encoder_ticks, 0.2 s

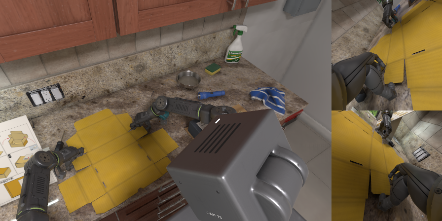R joints 66 28 -82 49 118 -44 -65, 645 -141 14, 6 13 -99, 45 88 14, 31, tips 12 9 91, 13 68 92, 5 37 63, -8 34 55, -18 33 50. L joints 55 30 -57 52 97 -53 -61, 641 176 16, 7 -13 -99, -48 87 -15, 31, tips 14 -9 91, 13 -68 91, 5 -37 63, -8 -34 56, -18 -33 50. Torso joints 837. Base. Camera 43 165 868, 55 -42 -73, -57 -82 4
2795,2371,1112,2610,3395,1542,1308,31,12,9,91,13,68,92,5,37,63,-8,34,55,-18,33,50,2670,2388,1404,2643,3152,1441,1350,31,14,-9,91,13,-68,91,5,-37,63,-8,-34,56,-18,-33,50,837,0,0,2048

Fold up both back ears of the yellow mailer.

2802,2387,1127,2650,3404,1540,1330,29,14,11,91,13,69,92,6,37,63,-8,34,55,-18,33,50,2674,2396,1418,2675,3165,1431,1377,28,16,-12,90,13,-68,91,5,-36,62,-8,-34,56,-18,-33,50,837,0,0,2048
